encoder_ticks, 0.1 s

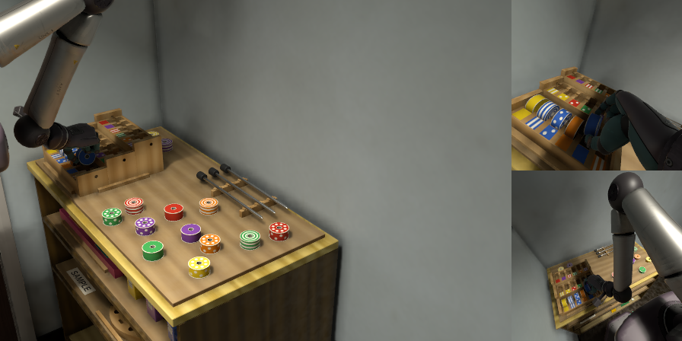R joints 1 69 17 136 -11 -78 0, 389 177 95, 24 39 -89, 94 13 32, 26, tips 15 18 124, 15 74 125, 7 43 66, -10 41 59, -21 41 53. Torso joints 721. Base. Camera -114 -1224 784, 54 70 -46, 79 -61 0
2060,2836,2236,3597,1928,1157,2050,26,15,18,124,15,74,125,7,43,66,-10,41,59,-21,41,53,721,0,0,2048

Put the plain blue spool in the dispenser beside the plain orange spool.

2056,2848,2233,3589,1928,1156,2046,11,15,25,123,16,67,124,7,43,66,-10,41,59,-21,41,53,720,0,0,2048
